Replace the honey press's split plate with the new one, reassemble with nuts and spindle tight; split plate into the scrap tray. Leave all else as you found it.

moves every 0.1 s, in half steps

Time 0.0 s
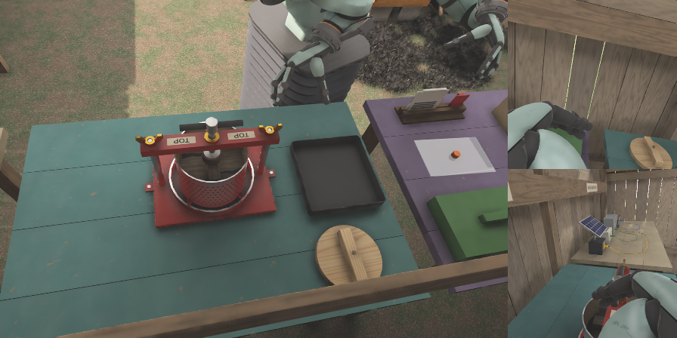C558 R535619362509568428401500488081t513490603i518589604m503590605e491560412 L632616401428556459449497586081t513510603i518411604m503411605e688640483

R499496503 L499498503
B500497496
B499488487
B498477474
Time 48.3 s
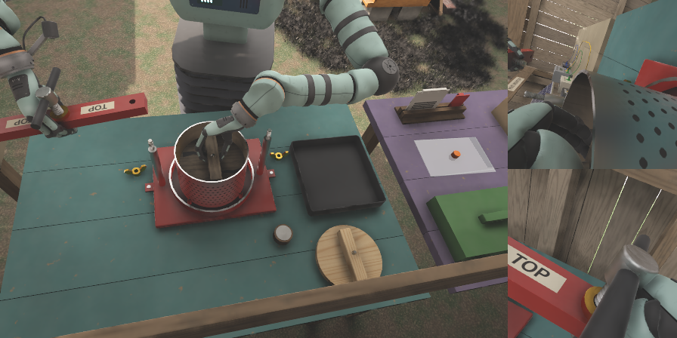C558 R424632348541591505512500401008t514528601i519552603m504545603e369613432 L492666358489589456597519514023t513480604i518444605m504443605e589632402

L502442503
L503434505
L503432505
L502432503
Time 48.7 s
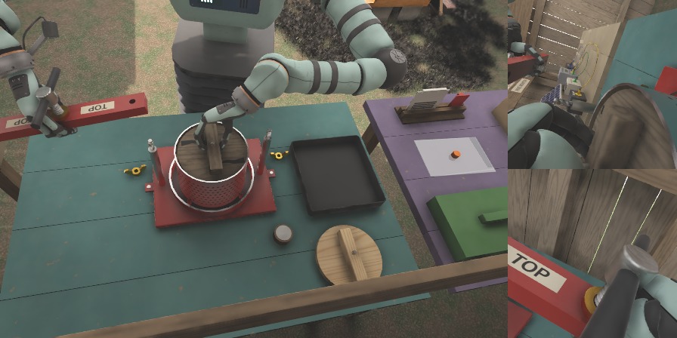C558 R424632348541591505512500401008t514528601i519552603m504545603e369613432 L492654358489589455597519514023t513480604i518445605m504444605e590624399

L502428503
L505418504
L507406505
L529416507498496501500
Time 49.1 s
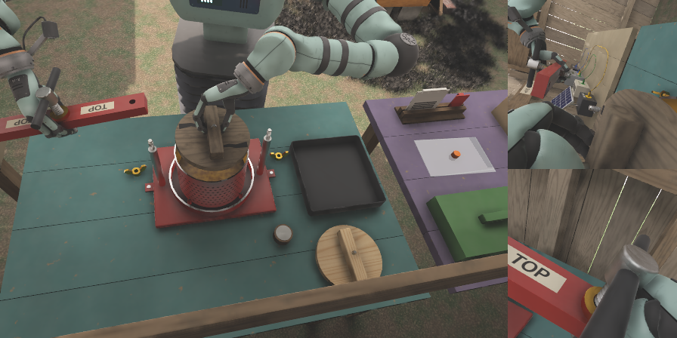C558 R424632348541591505512500401008t514528601i519552603m504545603e369613432 L492637358489589455597519514023t513480604i518445605m504444605e590612398

Rt499526488i498478489 L565444509498490501500
L592470513500486500500
L604488513500484500500
L606496514500484500500
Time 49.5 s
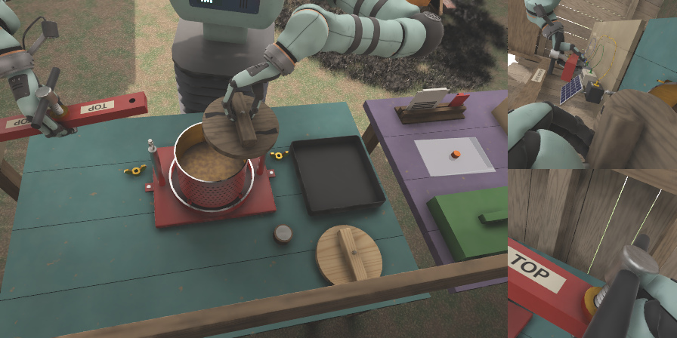C558 R424632348541591505512500401008t513528601i519552602m504545603e369613432 L509629360493589454595519523023t513480604i518445605m504444605e603605408

L605496512500484500500
L604498513500482500500
L604498513502482499500
L604498513502484499500
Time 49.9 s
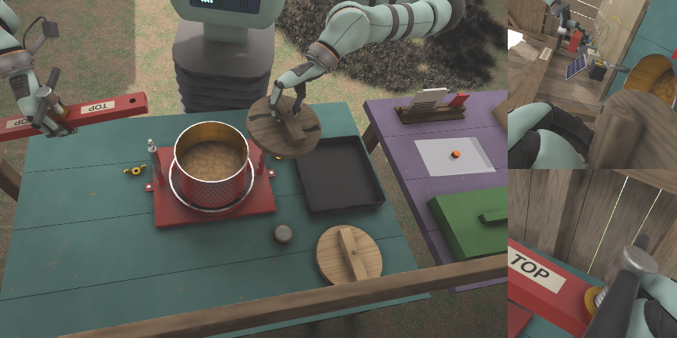C558 R424632348541591505512500401008t513528601i519552602m504545603e369613432 L532629362499589454592520535023t513480604i518445605m504444605e618600425

L605498512500484500500
L606496514500484500500
L604496513499484498500
L599506513499482498500
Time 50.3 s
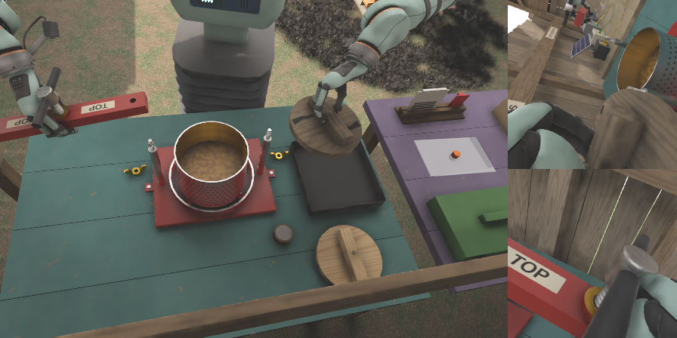C558 R424632348541591505512500401008t513528601i519552602m504545603e369613432 L554630364504589454587520546023t513480604i518445605m504444605e624591447

L596520512502482499500
L584540510502482499500
L562566509499484498500
L538586506499486498500t501476492m500507498
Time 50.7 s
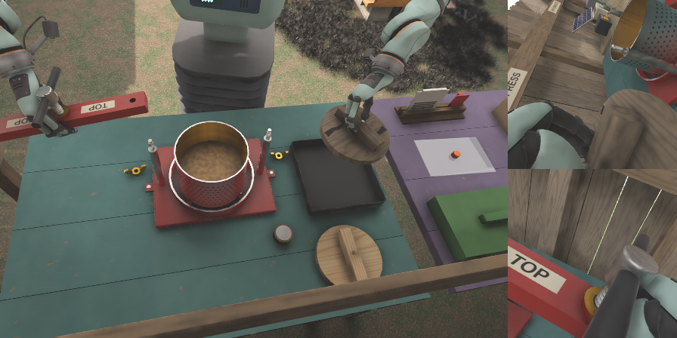C558 R424632348541591505512500401008t513528601i519552602m504545603e369613432 L572640365510589455580519557023t513480604i518445605m504444605e624584457

L516594505500490500500
L503594505500492500500
L498592505500492500500
Ri498477488 L498576505500492500500
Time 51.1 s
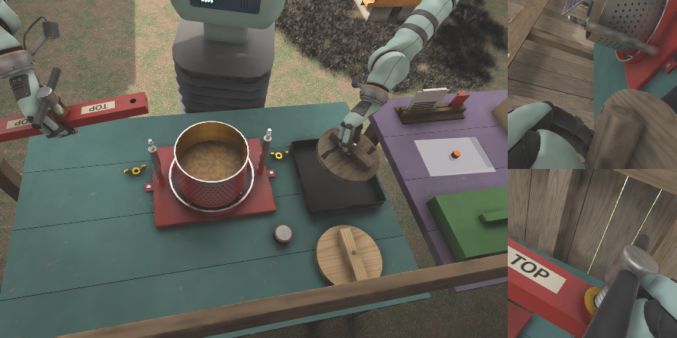C558 R424632348541591505512500401008t513528601i519552602m504545603e369613432 L574661365513589456576519562023t513480604i518445605m503444605e626593452

L498554505
L499530507497498499500
L499510507497498499500
hold
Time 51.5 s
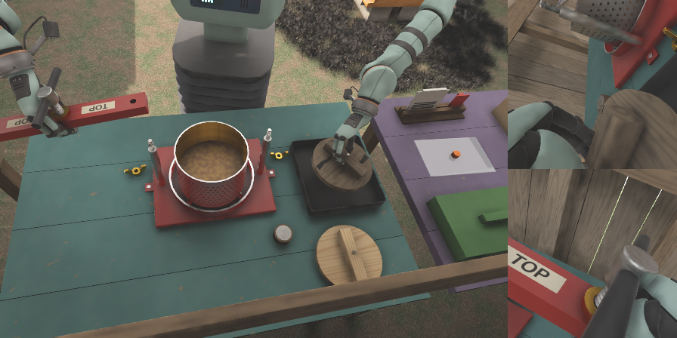C558 R424632348541591505512500401008t513528601i518552602m503545603e369613432 L574670366514589456574519564023t513480604i518445605m503443605e627600450

L500494504
hold
L502506503
L500526504500500500500
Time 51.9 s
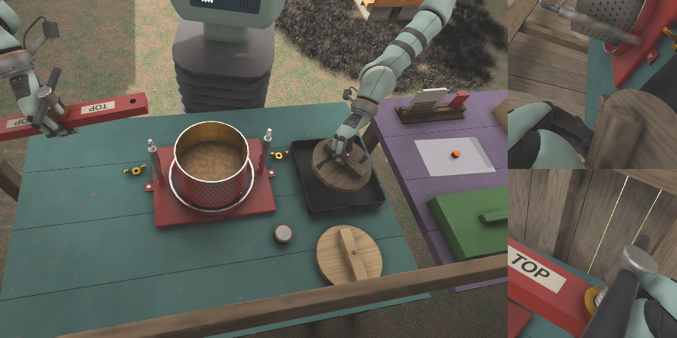C558 R424632348541591505512500401008t513528601i518552602m503545603e369613432 L574671365515589456574519564023t513480604i518445605m503443605e627601450

L500542504
L500548504
L500544504
L499532507
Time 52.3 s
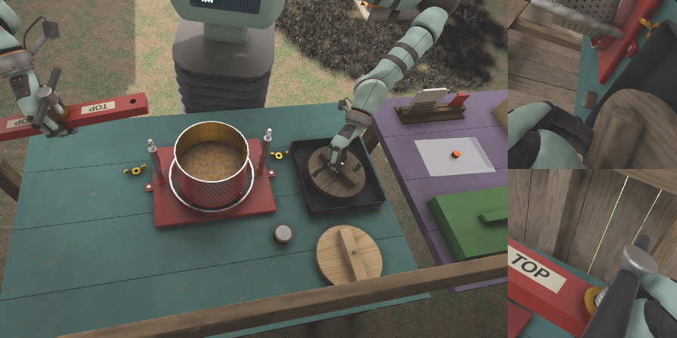C558 R424632348541591505512500401008t513528601i518552602m503545603e369613432 L574682365515589457574519564023t513480604i518445605m503443605e627611448

L501516506
L500502504
hold
hold
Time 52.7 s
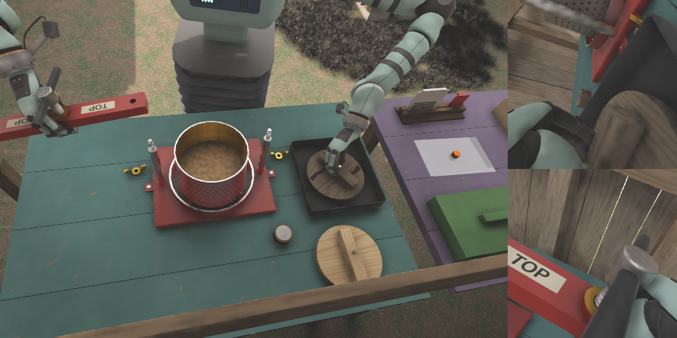C558 R424632348541591505512500401008t513528601i518552602m503545603e369613432 L574684366515589457574519564023t512480604i518445605m503443606e627613448

L500496504500500500500
hold
L502496503t501488497i500507498m500504498
L502494503t501500500i500501500m500501500
L502492503t500501500i500499500m500499500
L502490503t500501500i500498500m500498500
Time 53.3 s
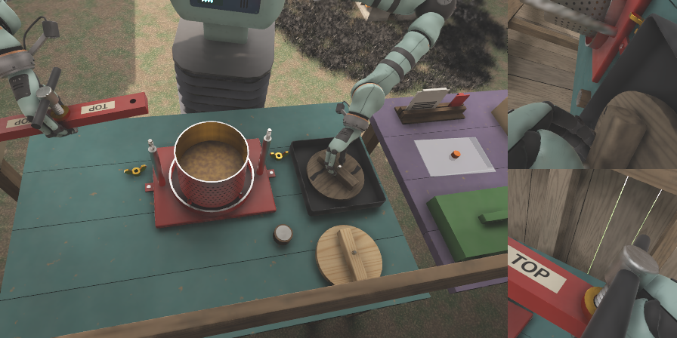C558 R424632348541591505512500401008t513528601i518552602m503545603e369613432 L574684365515589457574519564026t512482605i518444605m503442606e627613448

L500480504t500501500i500498500m500498500
L500464504t500502500i500497500m500497500
L500448504t500508500i500492500m500492500
L501438502t500511500i500488500m500489500
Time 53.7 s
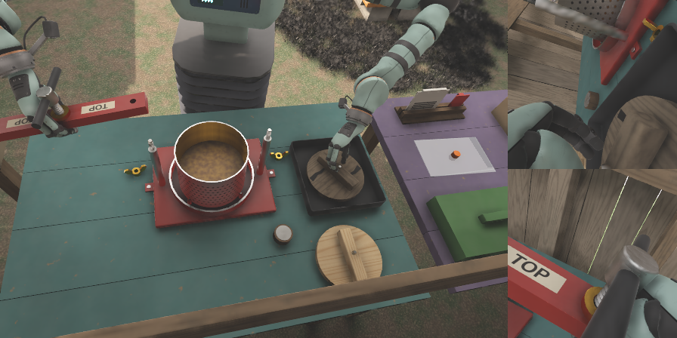C558 R424632348541591505512500401008t513528601i518552602m503545603e369613432 L574677365515589457574519564033t512484605i518440605m503438606e627607449

L503436489499504498500t501508500
L506442467500510496500
L512460440499516494500
L516482418498522492500
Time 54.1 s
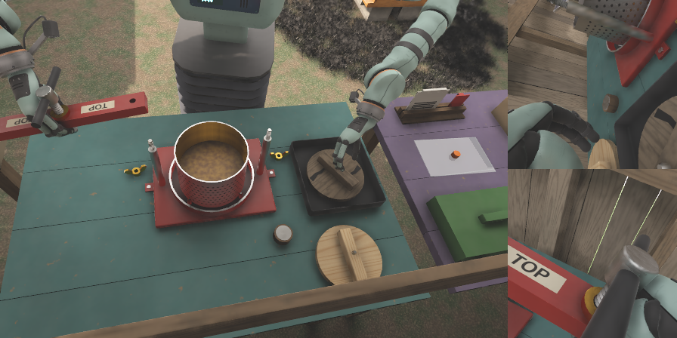C558 R424632348541591505512500401008t513528601i518552602m503545603e369613432 L575666358515588456579517559050t513492605i518430605m503430606e626599445

L515496404496526489500
L515498400495526487500
L516498402496526489500
L515498404496528489500
